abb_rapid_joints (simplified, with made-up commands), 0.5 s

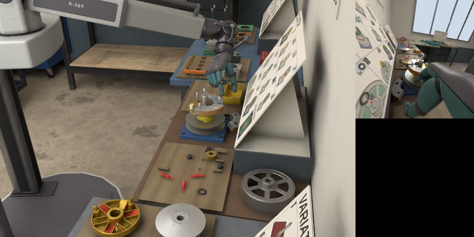R joints -9 74 250 -49 -99 155, 727 -64 93, 27 -46 -85, -69 -70 16, 31, tips 15 12 122, 15 80 123, 6 36 87, -9 31 79, -18 32 70. Torso joints 702. Base. Camera 576 -1231 660, -2 87 -50, 100 0 -4
MoveAbsJ [-9.2,73.7,249.7,-48.9,-98.7,155.4], v10, fine, tool0;
g_MoveTo 31.0;
Set_thumb [14.8,12.4,122.3];
Set_index [15.2,80.5,123.1];
Set_middle [6.3,36.2,87.2];
Set_ring [-8.9,31.3,78.6];
Set_little [-18.1,32.1,70.2];
Set_torso [702.2];
Set_base [0.0,0.0,0.0];

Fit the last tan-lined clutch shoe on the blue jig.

MoveAbsJ [-9.0,70.5,265.9,-53.6,-97.3,163.2], v150, fine, tool0;
g_MoveTo 24.5;
Set_thumb [14.8,18.0,121.9];
Set_index [15.3,77.5,123.2];
Set_middle [5.7,36.7,87.7];
Set_ring [-9.2,31.5,77.9];
Set_little [-17.8,32.3,70.6];
